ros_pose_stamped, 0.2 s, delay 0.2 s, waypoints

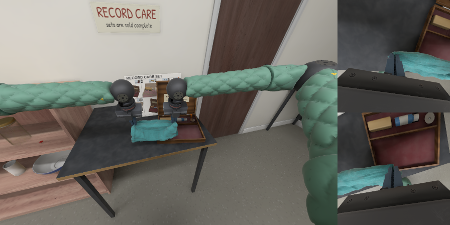R 620 -128 151, 25 -1 -97, -7 -100 -1, 4. L 635 83 153, 25 -2 -97, -8 -100 0, 3. Base. Camera 149 -15 530, 81 -15 -56, -18 -98 0
right_pose: {position: {x: 0.6205, y: -0.1279, z: 0.1507}, orientation: {x: 0.992, y: -0.034, z: 0.125, w: 0.002}}
right_gripper: {position: 0.0035}
left_pose: {position: {x: 0.6346, y: 0.0835, z: 0.1527}, orientation: {x: 0.991, y: -0.038, z: 0.129, w: 0.004}}
left_gripper: {position: 0.0029}
base: {forward: 0.0000, left: 0.0000, turn_left: 0.000}

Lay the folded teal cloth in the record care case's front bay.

right_pose: {position: {x: 0.5810, y: -0.2207, z: 0.1505}, orientation: {x: 0.991, y: -0.043, z: 0.125, w: 0.004}}
right_gripper: {position: 0.0054}
left_pose: {position: {x: 0.6014, y: -0.0084, z: 0.1524}, orientation: {x: 0.991, y: -0.047, z: 0.125, w: 0.005}}
left_gripper: {position: 0.0055}
base: {forward: 0.0001, left: -0.0001, turn_left: 0.000}
